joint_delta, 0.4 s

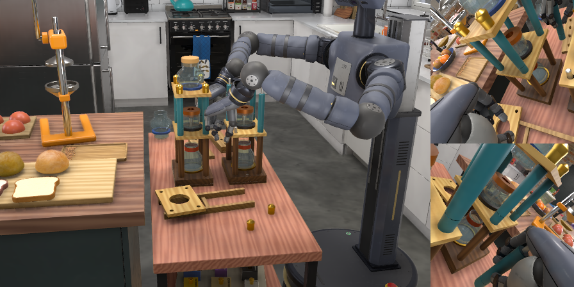R joints 93 30 -98 102 -133 49 -120, 603 0 143, 23 12 -97, 83 49 26, 12, tips 15 33 124, 24 60 126, 6 61 125, -10 40 59, -21 41 54. L joints 75 56 -54 83 89 -76 -17, 610 320 202, 0 0 -100, -76 65 0, 7, tips 15 -31 124, 16 -62 125, 7 -43 74, -10 -40 66, -22 -39 60. Torso joints 588. Base. Camera 865 1621 699, -17 -92 -36, -98 18 0

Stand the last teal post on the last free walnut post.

R611502537530636566467488t501510497i499494498m500495498r499502497l500501498 L499500500500500501499501t500500500i500501500m499500500r500500500l500500500
